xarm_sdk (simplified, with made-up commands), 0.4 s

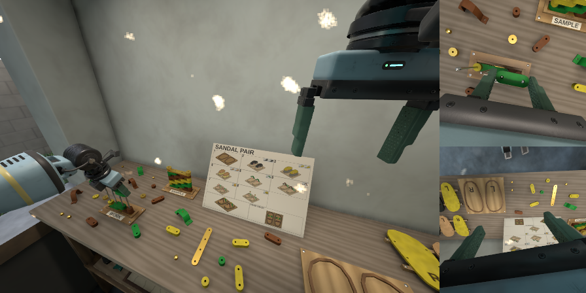R 412 -129 451, 0 0 -100, 0 100 0, 110. L 581 486 131, 34 -2 -94, -20 -98 -5, 58. Base. Camera 194 15 547, 89 15 -43, 16 -99 0
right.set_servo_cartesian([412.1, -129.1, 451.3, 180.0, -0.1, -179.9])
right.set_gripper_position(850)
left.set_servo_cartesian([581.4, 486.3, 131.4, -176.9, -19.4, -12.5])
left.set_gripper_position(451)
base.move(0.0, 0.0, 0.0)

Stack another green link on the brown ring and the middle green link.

right.set_servo_cartesian([412.0, -129.1, 451.3, 180.0, -0.1, -179.9])
left.set_servo_cartesian([579.5, 489.2, 123.8, -179.3, -22.4, -11.6])
left.set_gripper_position(375)
base.move(-0.1, 0.1, 0.0)
